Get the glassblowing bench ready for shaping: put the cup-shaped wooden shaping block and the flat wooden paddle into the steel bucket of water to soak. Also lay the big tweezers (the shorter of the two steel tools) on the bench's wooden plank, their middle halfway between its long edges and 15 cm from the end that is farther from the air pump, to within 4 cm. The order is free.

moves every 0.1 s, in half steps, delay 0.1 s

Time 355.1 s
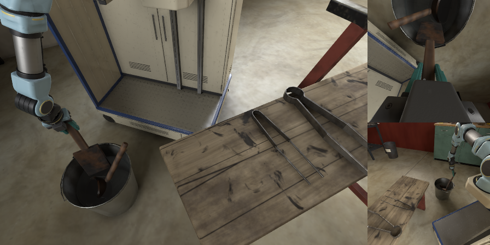C552 R380660368485594531410500456032e425521381

R497592508494500497500
R497586508489498495500
R496582513487500496500
R494578515485500494500
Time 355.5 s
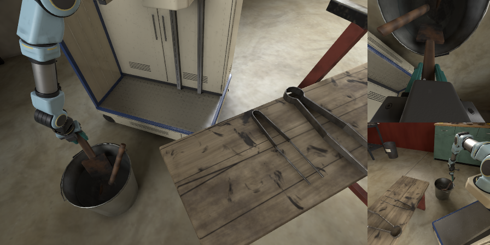C552 R379680370487596525410500455032e421538382

R492576515485500492500
R494566513487500494500
R495550511489500495523
R497528506
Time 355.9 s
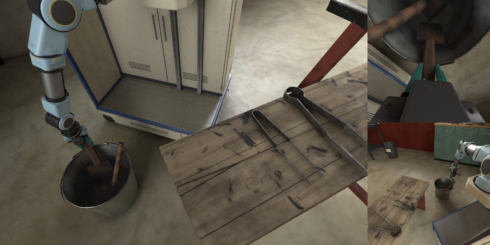C552 R378696373492599515410500456032e413551389

R499512504
hold
R500500502500500500500
hold
